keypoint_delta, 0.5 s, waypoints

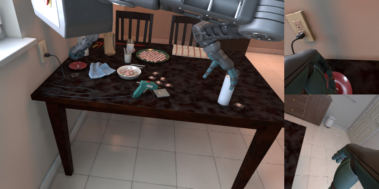R 351 417 777, -1 100 3, 84 2 -54, 96, tips 15 -12 123, 21 106 124, 4 106 125, -13 107 122. L -398 593 1292, -13 95 28, 90 -1 44, 1, tips 18 -34 107, 19 -56 108, 7 -44 65, -10 -41 58. Base. Camera 649, 3 55 84, 100 -6 0

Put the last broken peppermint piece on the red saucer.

R500499500 L490532522496500498504500502t500497498i500504498m500500500r500500500 B500500500
